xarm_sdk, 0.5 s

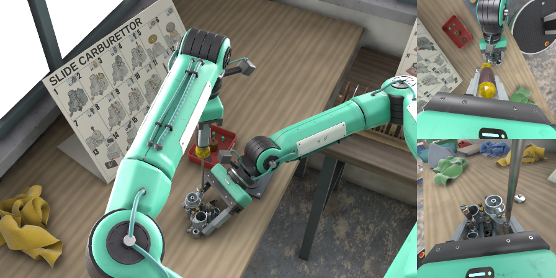R 561 -60 20, 28 84 -47, 95 -31 0, 75. L 580 -103 260, 3 5 -100, -82 58 0, 31. Base. Camera 139 433 1053, 40 -51 -76, -79 -61 -1
right.set_servo_cartesian([560.8, -60.2, 20.2, 179.7, -61.9, 72.1])
right.set_gripper_position(581)
left.set_servo_cartesian([580.1, -103.4, 259.7, 179.9, 3.3, -125.3])
left.set_gripper_position(237)
base.move(0.0, 0.0, 0.0)

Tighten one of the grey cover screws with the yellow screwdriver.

right.set_servo_cartesian([560.9, -60.2, 19.2, 178.6, -61.8, 73.1])
right.set_gripper_position(504)
left.set_servo_cartesian([578.3, -103.2, 257.6, 180.1, 3.1, -65.5])
left.set_gripper_position(0)
base.move(-0.1, 0.2, 0.0)
